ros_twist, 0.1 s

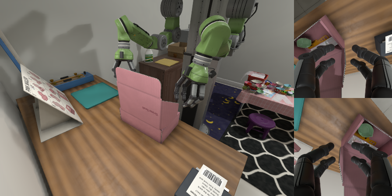R 585 -172 992, 23 13 -96, -53 85 -1, 37, tips 19 -26 147, 18 26 147, -18 27 146, -18 -26 146. L 584 179 992, 24 -13 -96, 53 85 1, 37, tips 18 27 146, 18 -26 147, -18 -26 147, -18 26 147. Base. Camera 1019 344 1287, -65 -54 -54, -63 77 -1

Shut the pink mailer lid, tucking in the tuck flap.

right_twist: {linear: {x: 0.006, y: 0.000, z: -0.003}, angular: {x: 0.00, y: 0.00, z: 0.00}}
right_gripper: {position: 0.037}
right_thumb: {thumb_x: 0.000, thumb_y: 0.000, thumb_z: 0.000}
right_index: {index_x: 0.000, index_y: 0.000, index_z: 0.000}
right_middle: {middle_x: 0.000, middle_y: 0.000, middle_z: 0.000}
right_ring: {ring_x: 0.000, ring_y: 0.000, ring_z: 0.000}
left_twist: {linear: {x: 0.007, y: 0.000, z: -0.003}, angular: {x: 0.00, y: 0.00, z: 0.00}}
left_gripper: {position: 0.037}
left_thumb: {thumb_x: 0.000, thumb_y: 0.000, thumb_z: 0.000}
left_index: {index_x: 0.000, index_y: 0.000, index_z: 0.000}
left_middle: {middle_x: 0.000, middle_y: 0.000, middle_z: 0.000}
left_ring: {ring_x: 0.000, ring_y: 0.000, ring_z: 0.000}
cmd_vel: {linear: {x: 0.000, y: 0.000}, angular: {z: 0.00}}
